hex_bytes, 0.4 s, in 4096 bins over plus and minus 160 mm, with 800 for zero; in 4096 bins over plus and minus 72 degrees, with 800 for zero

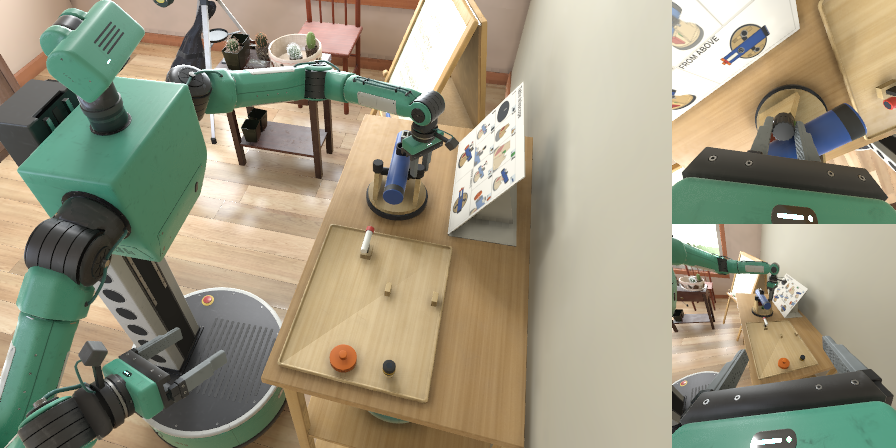R -246 694 356, 63 30 72, 77 -35 -53, 110. L 204 955 1034, 0 100 -1, -83 0 -56, 32. Base. Camera 1100, -3 75 66, 100 4 0

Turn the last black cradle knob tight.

8008008008008008000008028028057FF7FF7FCC5A800800800
